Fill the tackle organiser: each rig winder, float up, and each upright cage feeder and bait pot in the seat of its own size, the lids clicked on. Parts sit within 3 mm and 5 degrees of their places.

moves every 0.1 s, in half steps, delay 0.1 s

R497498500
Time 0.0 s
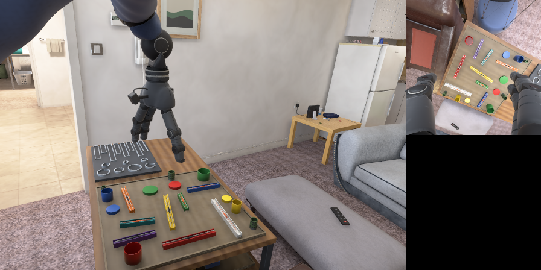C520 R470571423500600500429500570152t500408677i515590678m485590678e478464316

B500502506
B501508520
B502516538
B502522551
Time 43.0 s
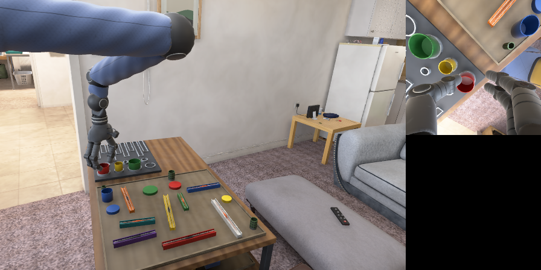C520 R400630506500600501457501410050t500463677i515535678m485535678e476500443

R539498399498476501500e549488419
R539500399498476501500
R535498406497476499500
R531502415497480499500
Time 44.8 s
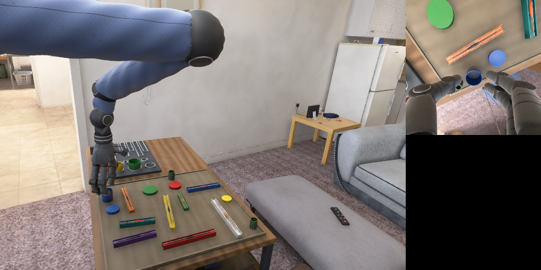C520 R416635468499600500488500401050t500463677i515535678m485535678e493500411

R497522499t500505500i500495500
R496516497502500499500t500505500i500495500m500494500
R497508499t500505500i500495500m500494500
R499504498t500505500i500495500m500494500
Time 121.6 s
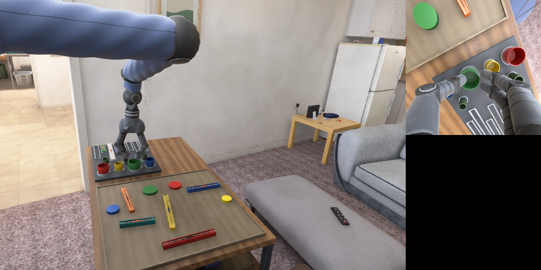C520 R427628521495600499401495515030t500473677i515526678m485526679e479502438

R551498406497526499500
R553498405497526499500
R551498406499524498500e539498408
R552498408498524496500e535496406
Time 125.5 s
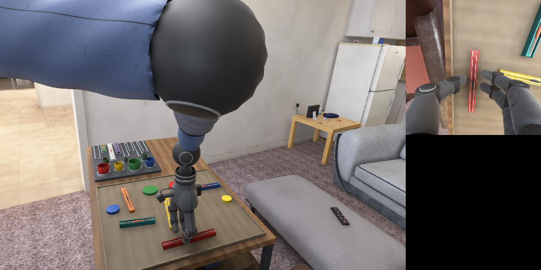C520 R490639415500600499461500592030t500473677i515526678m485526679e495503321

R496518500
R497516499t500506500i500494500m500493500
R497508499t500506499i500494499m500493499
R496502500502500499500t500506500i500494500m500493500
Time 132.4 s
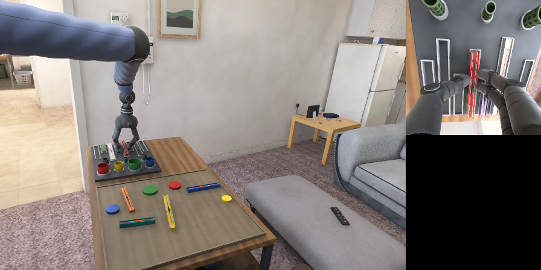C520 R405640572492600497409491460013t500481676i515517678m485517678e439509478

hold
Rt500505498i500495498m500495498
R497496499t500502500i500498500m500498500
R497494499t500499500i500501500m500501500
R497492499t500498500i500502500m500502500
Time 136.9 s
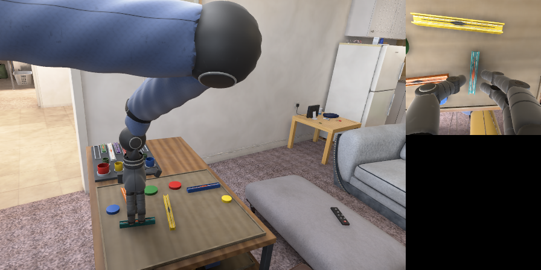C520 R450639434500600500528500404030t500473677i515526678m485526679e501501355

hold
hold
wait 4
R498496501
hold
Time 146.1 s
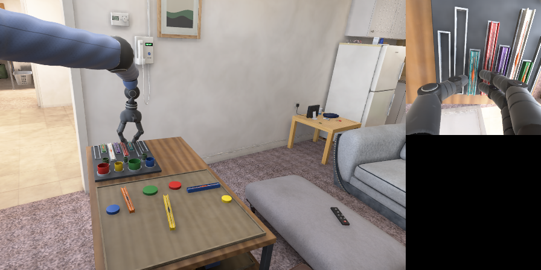C520 R407637589491600498410492458022t500477677i515522678m485522679e424518486

R503472485
R514466463m500503500e546476480
R525468441500502500500e571462463
R537472421499504498500e587460446
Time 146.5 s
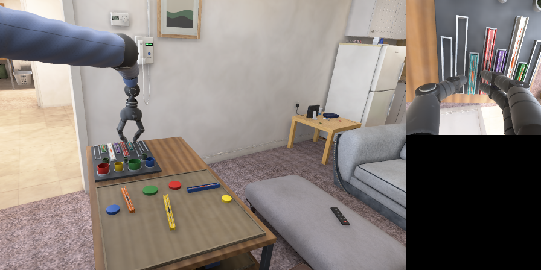C520 R408633585492600499410492458029t500473677i515525678m485525678e430514483

R541480407499504498500e591470437
R545484398
R545488398498504501500
R547492397497504499500
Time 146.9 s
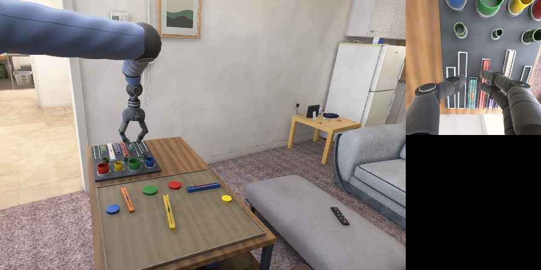C520 R417629567494600500408494460030t500473677i515526678m485525678e452506469

R547494397497504499500
R546494400498504501500
R547496397497504499500
R547496397499504498500e561490419
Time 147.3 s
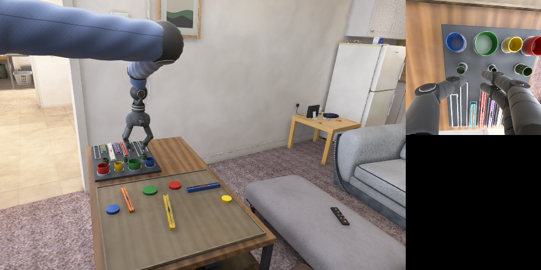C520 R428628545494600500407495463030t500473677i515526678m485525678e470505451

R544498401499504498500
R545496398
R545498398497502499500
R547498397497504499500
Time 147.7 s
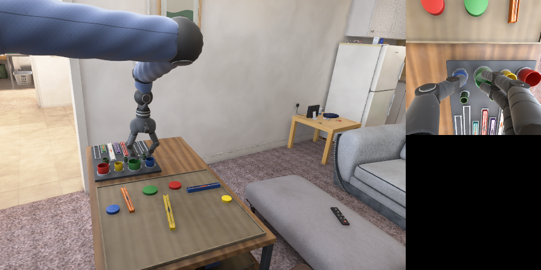C520 R437628527496600500406496466030t500473677i515526678m485526678e483503432

R546498400499504498500
R545498398499504498500e539494408
R545498398499504498500e534492408
R544496401
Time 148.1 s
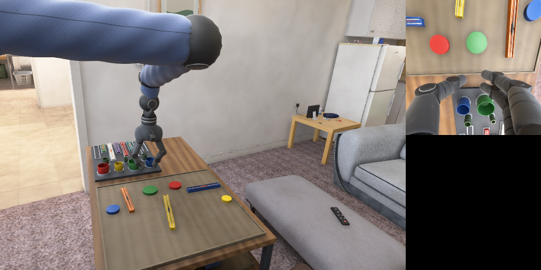C520 R449628502497600500405497468030t500473677i515526678m485526678e493502411

R546496400497504499500
R546500400499504498500
R546502400499504498500e519500396
R544504401499504498500e515496394
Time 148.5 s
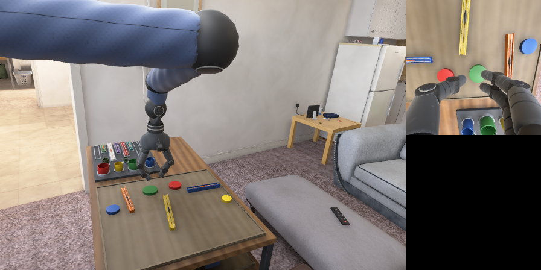C520 R459628481498600500404498471030t500473677i515526678m485526678e499501389

R544506401499504498500e510500397
R545510398499504498500e506502394
R543512404499504498500
R536518416
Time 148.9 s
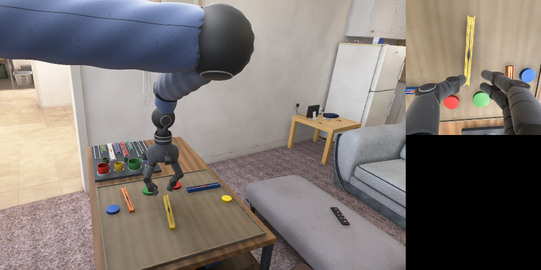C520 R469630460499600500404499474030t500473677i515526678m485526678e502501366

R529526432499502498500e496522429
R517528456499502498500
R510526476
R502516492
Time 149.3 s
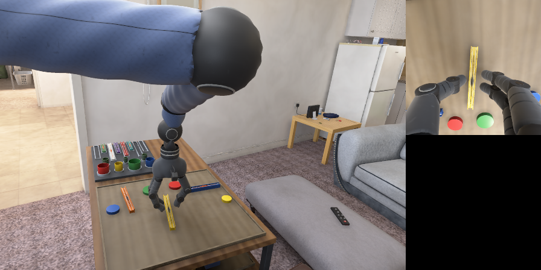C520 R476636445500600500403500475030t500473677i515526678m485526678e501504351

R499508498
R497502499
hold
R497498499
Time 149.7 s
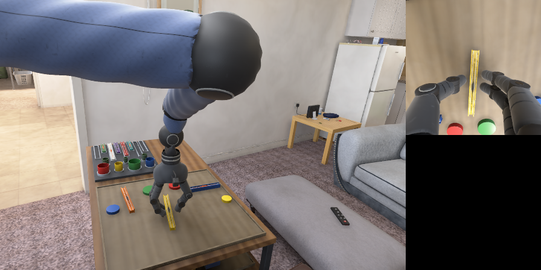C520 R477639444500600500403500476030t500473677i515526678m485526678e501505351

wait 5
R498496501
hold
hold
hold
R498504496
R498510496t500504500i500496500m500495500
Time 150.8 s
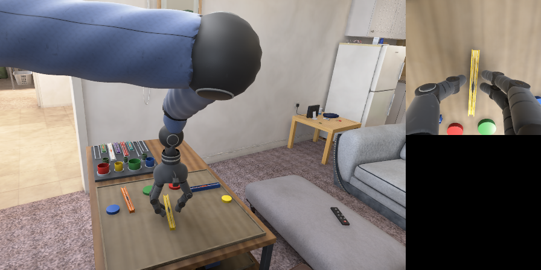C520 R477639444500600500403500476030t500473677i515526678m485526678e501505351

R498516496t500505500
R499518498t500505500i500496500m500494500
R499512498t500505500i500496500m500494500
R497504499t500505500i500496500m500494500
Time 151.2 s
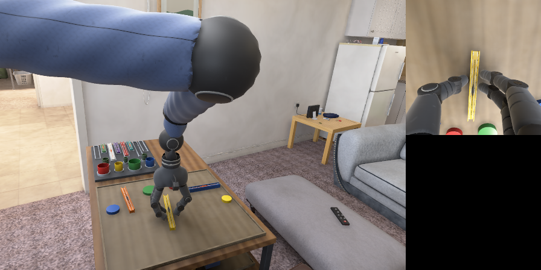C520 R477642444500600500403500476021t500478677i515522678m485521678e501506352

Rt500505500i500496500m500494500
Rt500499500i500496500m500499499
Ri500496500m500500499
R497500499t500503499i500500499m500497499
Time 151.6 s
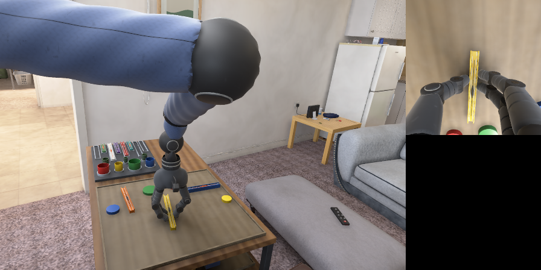C520 R477643444500600500403500476015t500480677i515518678m485518679e501507352

Rt500507498i500499499m500495499
Rt500510497i500497499m500493498
R497494499t500510497i500495499m500492498
R497484499
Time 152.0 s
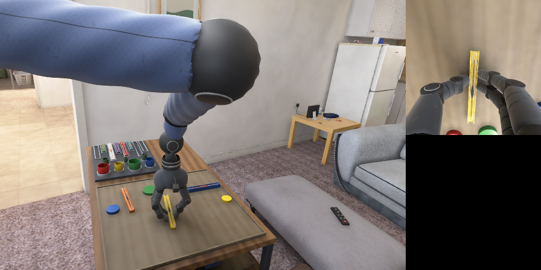C520 R477643444500600500403500476014t500481677i515518678m485517678e501507352

R496468505t500508497i500494498m500491497
R490454519
R483446539500498500500
R472448565e504480562
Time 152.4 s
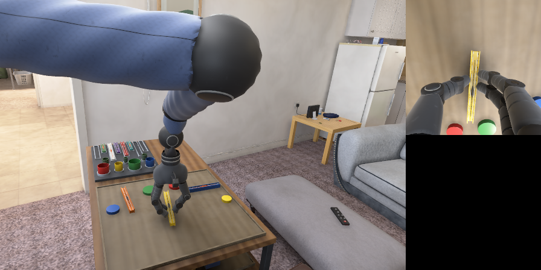C520 R477638445500600500403500476013t500482677i515518678m485517679e501505352

R462456585499496503500
R458468598
R457480596496498502500
R454482600498496501500
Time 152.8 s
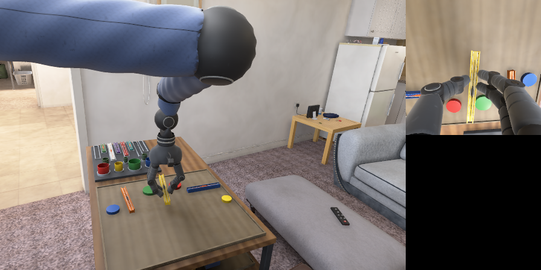C520 R470629462499600500404499474013t500482677i515518678m485517679e501502368

R454486600499496503500e487500602
R454490600501496502500e483500603
R455492602e479504603
R457496601500496500500e473508606
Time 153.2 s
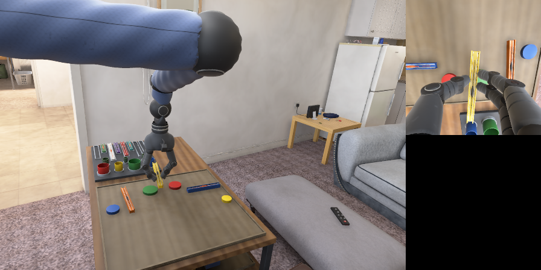C520 R461627483497600499404497471013t500482677i515518678m485517679e499502391

R457496601501496502500e470508600
R456496599501496502500e467508598
R454496600e461508601
R454498600501498502500
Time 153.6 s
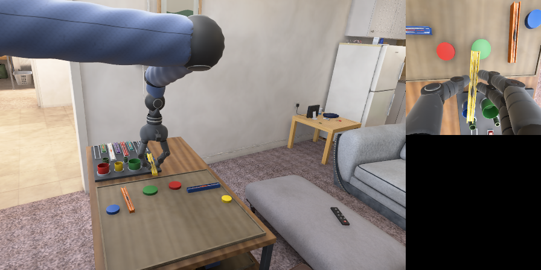C520 R451627505496600498405495469013t500482677i515518678m485517679e492503413

R455496602501496502500
R454498600e448506597
R455498602501496502500e440484603
R455498602e435482599
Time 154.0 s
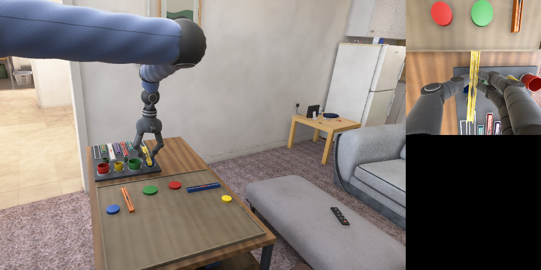C520 R442627527495600497406494467013t500482677i515518678m485517679e482504434

R457498601502498499500e432496596
R454502600502496499500e428514589
R456504599503496501500e426518586
R456508599501496502500
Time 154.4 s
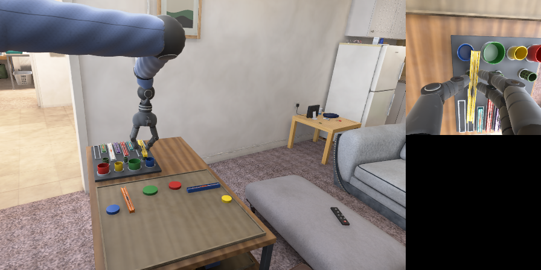C520 R433628548494600496407493464013t500482677i515518678m485517679e467502454

R459512595
R462518585502498499500
R468522567503498501500
R480524543
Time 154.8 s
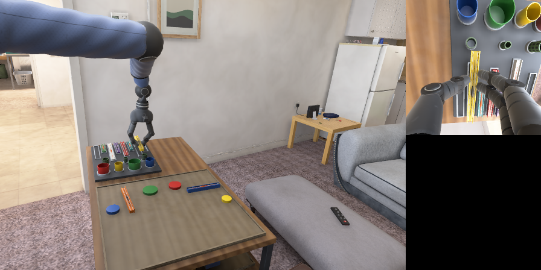C520 R424631569492600496408491462013t500482677i515518678m485517679e449506471

R491522521
R494518506
R496512500
hold
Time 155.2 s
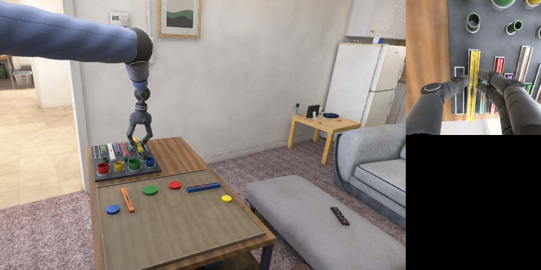C520 R422636575491600496408490462013t500482677i515518678m485517679e441511477

R497502499
hold
hold
hold
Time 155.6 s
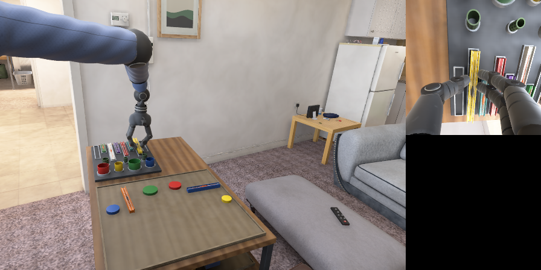C520 R421637575492600497408491462013t500482677i515518678m485517679e441511477

hold
hold
R498498496
hold
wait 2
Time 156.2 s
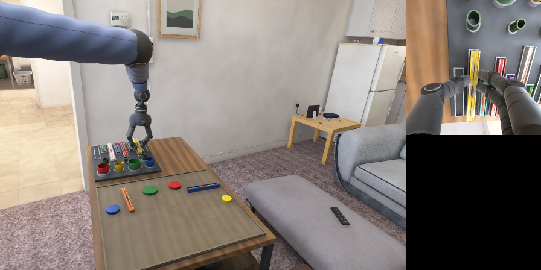C520 R422637575492600497408491462013t500482677i515518678m485517679e441511476

R499500498500496500500
R499504498
R499506498
R497508499
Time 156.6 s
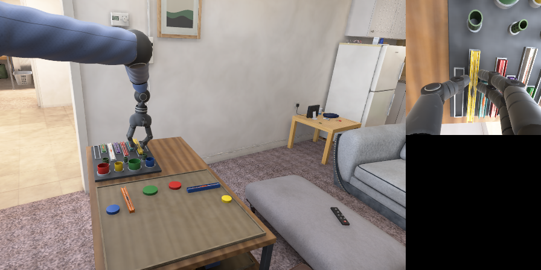C520 R422638575491600497409491460013t500482677i515518678m485517679e441512477

R497506499
R496506497
R498502496502498499500
hold
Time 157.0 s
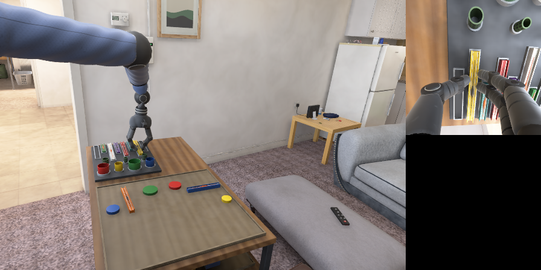C520 R422640575492600497409491460013t500482677i515518678m485517679e441513477

hold
hold
R497500499
Rt500506498i500495498m500494498
R497498499t500502499i500498499m500498499
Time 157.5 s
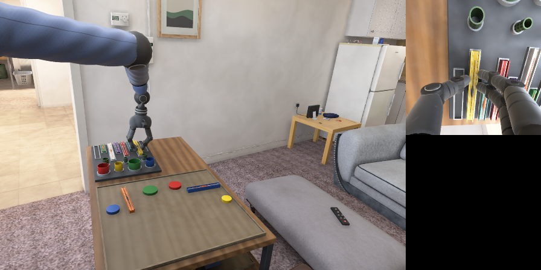C520 R422640575492600497409491459013t500482677i515518678m485517679e441513477

R497496499t500499500i500501500m500501500
R497494499t500498500i500502500m500502500
R497492499t500496500i500503500m500504500
R497486499t500497500i500504500m500504500
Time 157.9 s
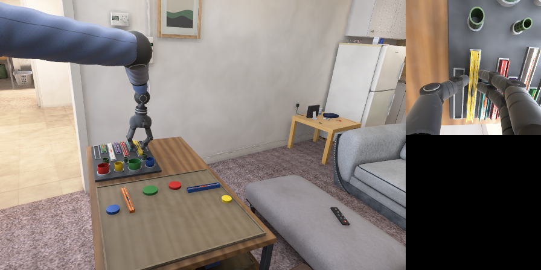C520 R422640575492600497409491459016t500480677i515519678m485518679e441513477

R497482499i500502500m500504500
Rm500503500
Rm500501500
hold
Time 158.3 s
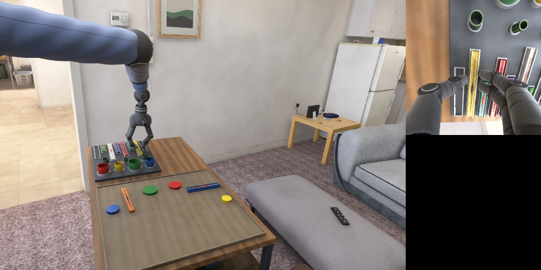C520 R422638575492600497409491459023t500477677i515522678m485523679e442511476

hold
R500484496500496500500t500496500i500504501m500503500
R508470489500492500500
R524466473502484499500i500503500
R541472457502478499500e541472471
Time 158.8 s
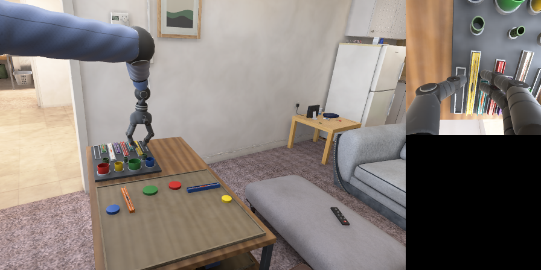C520 R423634574492600497411492455029t500474677i515525678m485525679e443509475

R560480442502470499500e551468461
R569484435503464501500
R573492426502462499500
R574494428502464499500
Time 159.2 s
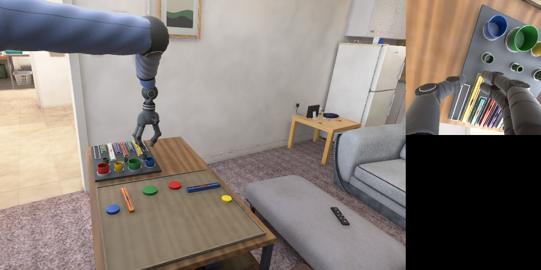C520 R437631561493600498424493436030t500473677i515525678m485525679e456502466

R573498426502464499500
R576496427503462501500
R574496428502462499500
R574496428502462499500e545478444
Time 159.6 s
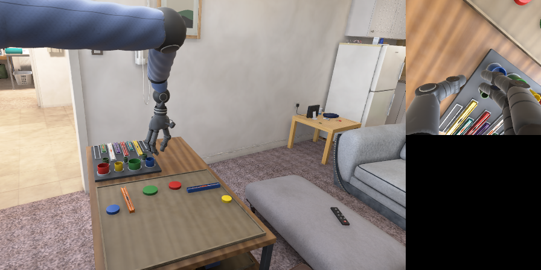C520 R454631546495600498444495417030t500473677i515525678m485525679e469497452

R573496429504462498500e541474441
R574496428502464499500e539474442
R573496426502464499500e536484441
R574494428502464499500e541504432
